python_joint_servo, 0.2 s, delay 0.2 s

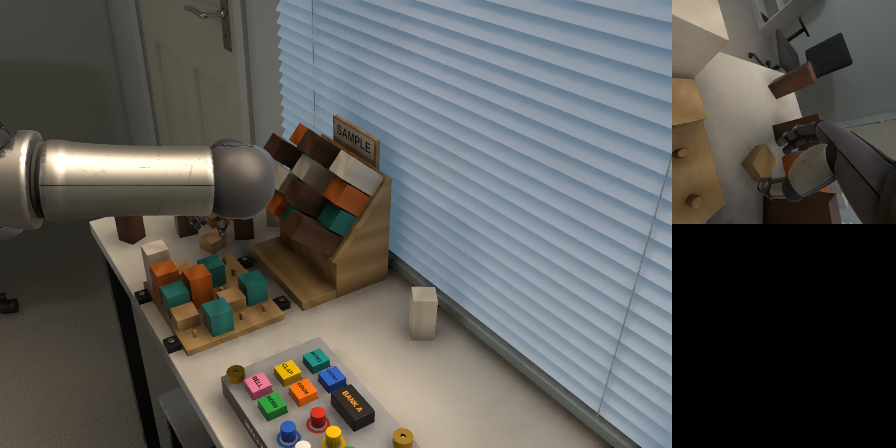R joints 83 24 73 95 -78 -35 -53, 434 108 766, 21 8 -97, -32 95 0, 45, tips 13 10 104, 20 68 105, 5 68 106, -8 34 55. Torso joints 710. Base. Camera 53 -878 1390, 48 71 -51, 83 -56 0
arm.servo_j([1.447, 0.418, 1.269, 1.658, -1.364, -0.607, -0.919])
arm.gripper.move(0.045)
arm.move_thumb(0.013, 0.010, 0.104)
arm.move_index(0.020, 0.068, 0.105)
arm.move_middle(0.005, 0.068, 0.106)
arm.move_ring(-0.008, 0.034, 0.055)
torso.move(0.710)
base.move(0.000, 0.000, 0.000)

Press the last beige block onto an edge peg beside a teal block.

arm.servo_j([1.434, 0.409, 1.263, 1.642, -1.367, -0.597, -0.927])
arm.move_middle(0.006, 0.068, 0.106)
